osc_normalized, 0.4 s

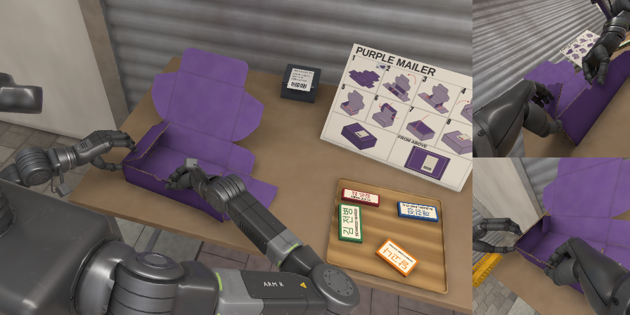R 406 -34 847, -24 76 -60, 97 25 -7, 0, tips 16 41 123, 18 55 124, 4 54 124, -12 51 119, -27 55 109. L 424 106 878, 52 -35 -78, -65 43 -63, 47, tips 16 -17 124, 21 -80 125, 4 -78 125, -12 -75 122, -27 -77 109. Base. Camera -135 -420 1651, 64 23 -74, 35 -94 1

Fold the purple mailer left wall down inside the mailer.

[0.000, 0.000, 0.000, 0.000, 0.000, 0.000, 0.88, -0.002, -0.031, -0.001, 0.000, 0.036, 0.002, -0.001, 0.026, 0.001, -0.001, 0.036, 0.000, 0.000, 0.021, 0.000, 0.002, -0.002, -0.001, 0.000, 0.000, 0.000, 0.19, 0.001, -0.004, 0.002, -0.001, 0.007, -0.003, 0.000, 0.018, 0.002, 0.000, 0.019, 0.000, 0.001, 0.021, 0.000, 0.000, 0.000, 0.000]
